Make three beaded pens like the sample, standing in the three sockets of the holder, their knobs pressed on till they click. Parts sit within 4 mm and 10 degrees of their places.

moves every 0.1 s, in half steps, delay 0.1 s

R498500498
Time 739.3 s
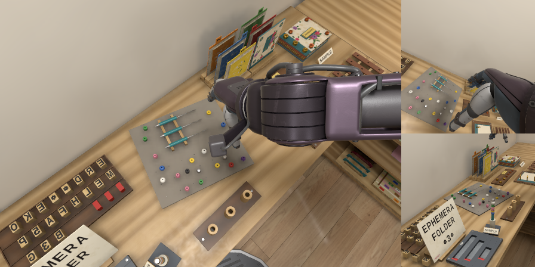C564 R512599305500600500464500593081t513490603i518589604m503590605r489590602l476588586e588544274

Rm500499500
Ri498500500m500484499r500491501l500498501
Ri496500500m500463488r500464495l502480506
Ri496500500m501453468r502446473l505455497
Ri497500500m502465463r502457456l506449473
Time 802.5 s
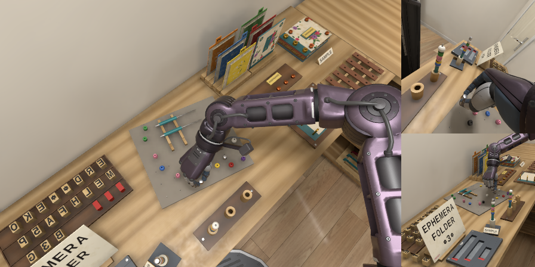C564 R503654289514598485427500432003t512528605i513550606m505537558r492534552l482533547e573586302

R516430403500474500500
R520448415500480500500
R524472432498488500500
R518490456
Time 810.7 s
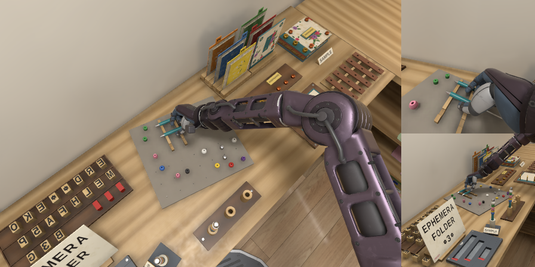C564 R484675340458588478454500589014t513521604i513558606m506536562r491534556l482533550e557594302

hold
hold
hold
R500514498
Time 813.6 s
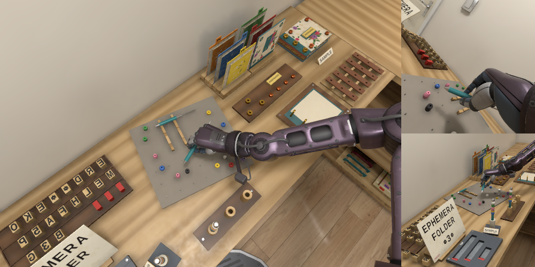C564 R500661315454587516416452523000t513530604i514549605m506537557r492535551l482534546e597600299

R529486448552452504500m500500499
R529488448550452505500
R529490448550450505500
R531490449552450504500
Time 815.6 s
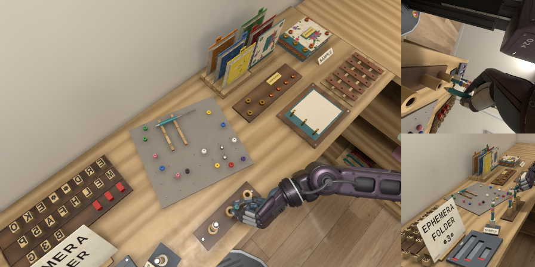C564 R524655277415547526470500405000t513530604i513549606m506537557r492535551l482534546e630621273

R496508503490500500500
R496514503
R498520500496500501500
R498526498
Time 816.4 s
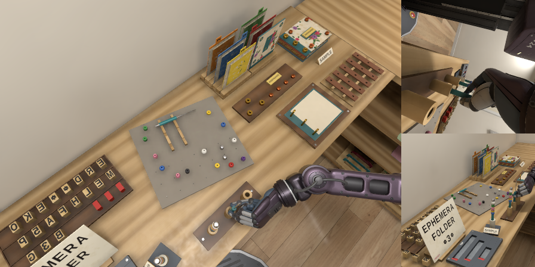C564 R524664277415548524470495405000t513530604i513549606m506537557r492535551l482534546e628626273

R500526498
R500516500
R500508498
R498504498
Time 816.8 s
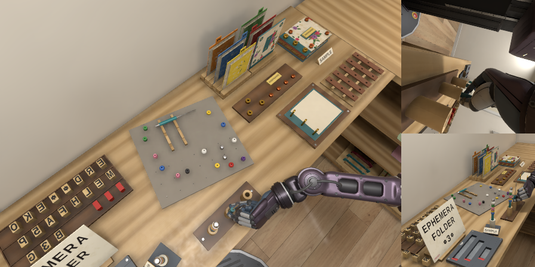C564 R524668277415548524470495405000t513530604i513549606m506537557r492535551l482534546e627628273

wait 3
Rt500502499i500498499
Rt499500500i500499500
Rt500498500i500502500
Rt500496500i499504500
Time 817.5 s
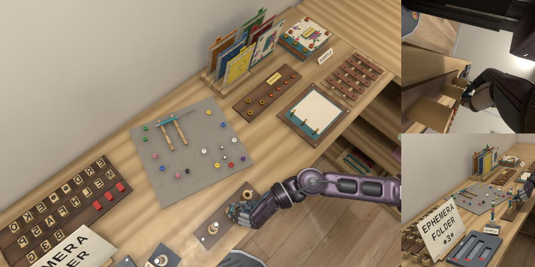C564 R524668277415548524470495405002t512529605i513550606m506537557r492535551l482534546e627628273

Rt500489500i499511500m500500501r500500501l500500501
Rt500491500i499509500m500500502r500499502
Ri500506500m499501503r500499503l500500501
Rl500500501
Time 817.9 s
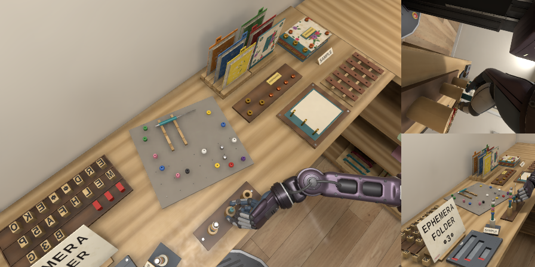C564 R524668277415548524470495405016t512520604i512560606m506537559r492534553l481534547e627628273

Rm500500502r500500502l501499503
Rr500500502
R498498500m500500501l500500501
Rm500500502l500500501
R506486497
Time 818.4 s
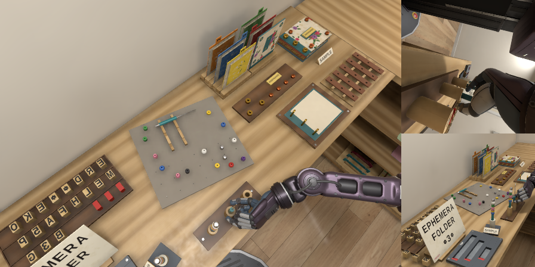C564 R524668277415548524470495405018t512519604i513560606m505537561r492534555l482533549e627628273

R515466493
R523438492
R527408491496502503500
R521394492485508507500
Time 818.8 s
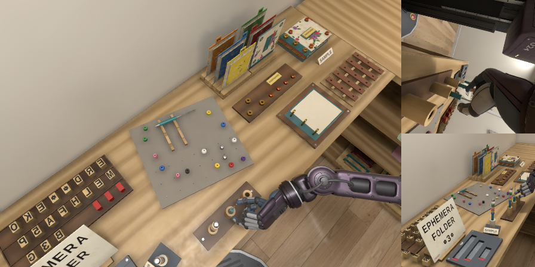C564 R528657276415547524470494405017t512519604i513560606m505537562r492534556l482533550e632620270

R511394494470516514500
R491410504459524518500
R469428518452530517500
R447448530447534512500
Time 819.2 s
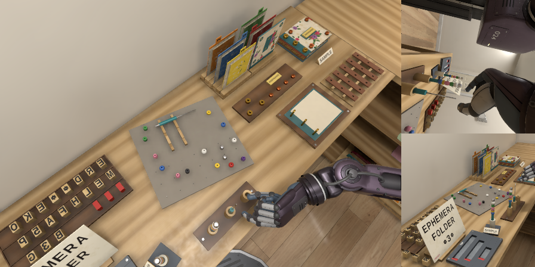C564 R528638277415545525458468415017t512519604i513560606m505537562r492534556l482533550e636614267

R432466539446536506500
R430482540449534500500
R438490536456530492500
R445492531463526487500
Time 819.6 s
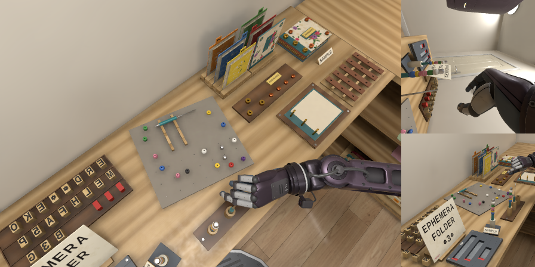C564 R515634285421554527441443443017t512519604i513560606m505537562r492534556l482533550e628617276

R450492526468522484500
R457494520473518485500
R463496519476516482500
R465496521476514482500
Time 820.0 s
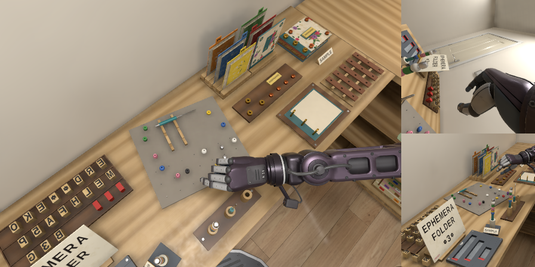C564 R507633289430568524429440464017t512519604i513560606m505537562r492534556l482533550e618602288

R456496527473516475500e428394538
R441498534467518466500e393368535
R429500542463520456500
R423502547462520450500
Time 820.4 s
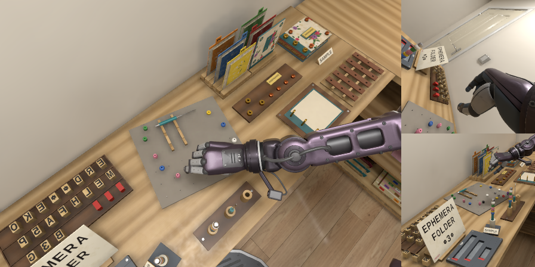C564 R497634296450586513414452486017t512519604i513560606m505537562r492534556l482533550e598578295

R421502547464518450500
R420508548467516453500
R421526546467514457500
R428552540468512461500
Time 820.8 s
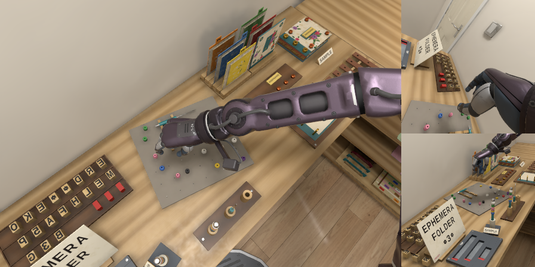C564 R482636306481598494402482505017t512519604i513560606m505537562r492534556l482533550e567563293

R446582529474510468500e394556512
R472606515482508479500e440586528
R493622505490506488500e469596530
R500626500e482598526
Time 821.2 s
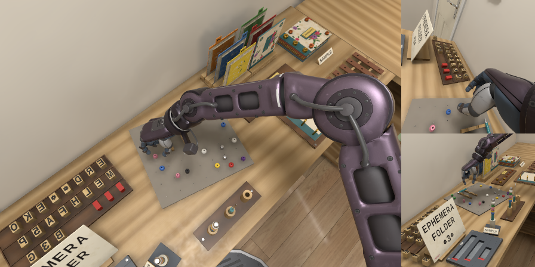C564 R475656310497598479401500512017t512519604i513560606m505537562r492534556l482533550e552578297

R501616496e485586517
R499588496e488568510
R499554496e493544505
R500524498
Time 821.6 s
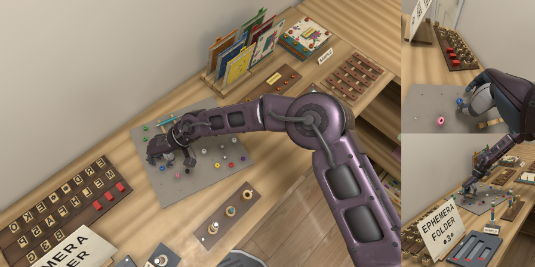C564 R476675310498598479401500512017t512519604i513560606m505537562r492534556l482533550e549592300

hold
R500498498
hold
R500502498
R498514498
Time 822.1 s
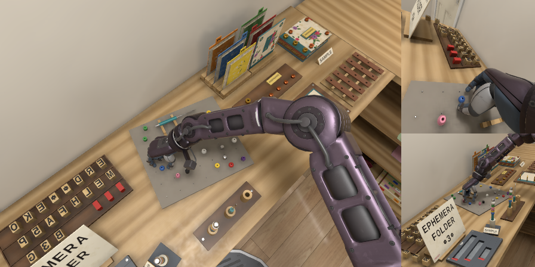C564 R476676310498598480401500512017t512519604i513560606m505537562r492534556l482533550e549593300

R497526496
R497520496
hold
R500500498
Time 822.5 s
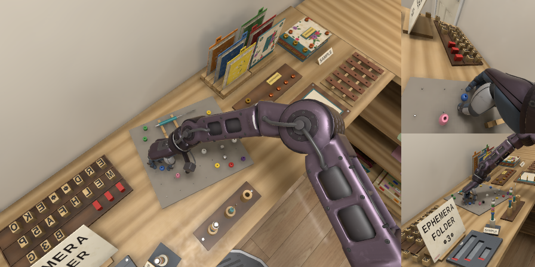C564 R475680309497598480401500512017t512519604i513560606m505537562r492534556l482533550e549596300

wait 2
Rt501512500i501488500
Rt501504499i501495499m500500499r500500499l500500499
R502488498t501505499i501492498m500500498r500500498l500500498
R503466495t500505499i500493498m500500497r500500497
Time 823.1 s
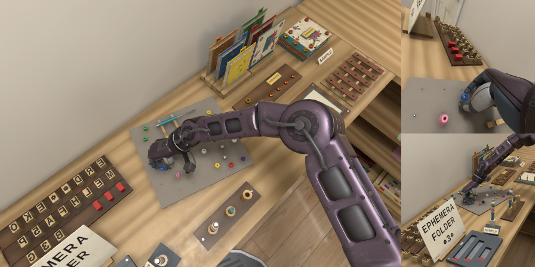C564 R476679309498598479401500512008t513525604i514553605m505537561r492534555l482533549e549596300

R515436491500496500500i500495499m500500497l501500498
R535414481500488500500m500500497r500501498l501500498
R558406471500480500500t500502501i500499501m500500503r500500503l500500502
R574410463500474500500r500500503
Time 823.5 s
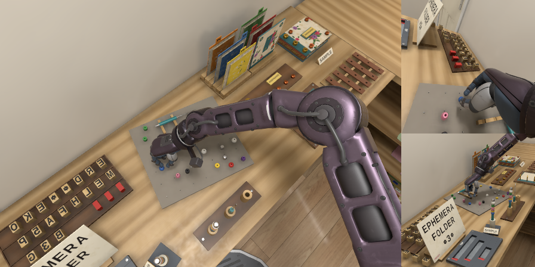C564 R482664306499598480400500505000t513530604i514548604m506537559r492534553l482533548e557582299

R584420458498470498500t500499501i500502501
R589426455498466498500t500504499i500497499m500500499r500500499l500500499
R590434450498464498500t500501500i500501500m499500500r500500501l501500500e595466488
R593440444500464500500t500505499i500496499m500500499r500500499l501500499e606484488
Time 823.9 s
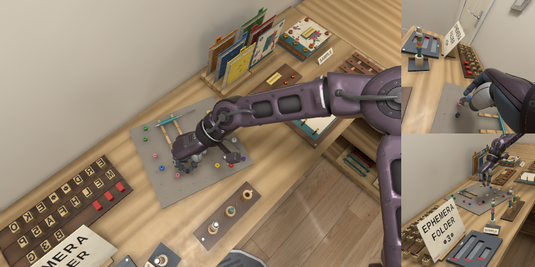C564 R500649298503598480401500483000t513532604i514547605m505537561r492534555l482533549e574571297

R592452440500468500500t500503499m500500498r500501498l500500499e609502485
R593460431500472498500t500503499m500500497r500500497l500500498e606506480
R579478432498478498500t500497501i500502501m500500501r500500501l500500501e586514482
R554494441498484498500m500500503e561514486
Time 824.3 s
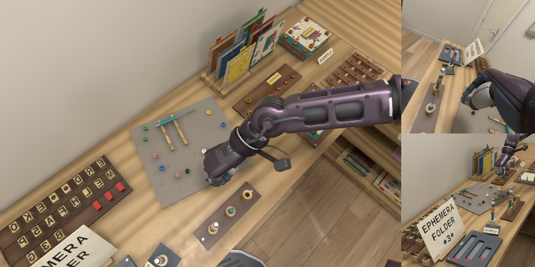C564 R518641285507598481406500465000t513534604i514546604m505537560r492534553l482533548e595572293

R531504458e533510492
R510504480500496498500e512504498
hold
hold
